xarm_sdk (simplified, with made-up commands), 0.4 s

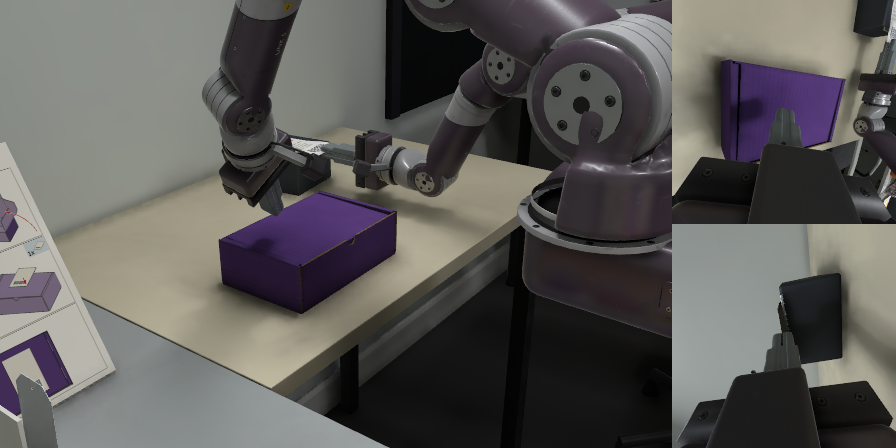R 747 -278 80, 100 5 -1, -1 1 -100, 0. L 570 62 128, 29 -50 -81, -3 -85 52, 0. Base. Camera -154 782 543, 59 -70 -40, -77 -64 -1
right.set_servo_cartesian([747.4, -277.9, 79.7, -90.3, 0.4, -87.2])
right.set_gripper_position(2)
left.set_servo_cartesian([569.5, 61.8, 128.3, 147.5, -15.3, 7.7])
left.set_gripper_position(0)
base.move(0.0, 0.0, 0.0)

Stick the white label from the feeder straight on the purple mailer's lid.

right.set_servo_cartesian([721.5, -281.8, 118.4, -90.4, 0.7, -87.3])
right.set_gripper_position(0)
left.set_servo_cartesian([569.0, 61.2, 128.1, 147.4, -15.3, 7.7])
